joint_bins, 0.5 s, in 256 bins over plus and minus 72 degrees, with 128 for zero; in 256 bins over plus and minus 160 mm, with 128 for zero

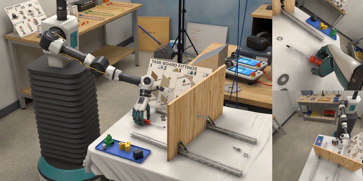R joints 64 -7 18 -41 -84 117, 657 -259 766, 14 -2 -99, -19 -98 0, 49, tips 15 15 124, 21 79 125, 4 79 125, -12 80 122, -28 82 109. Torso joints 275. Base. Camera 1307 -1981 1853, -34 83 -44, 93 36 -3

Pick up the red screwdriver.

127 128 130 128 127 127 92 128 134 128 128 121 128 128 123 128 128 120 128 128 123 129 128 128 128 128
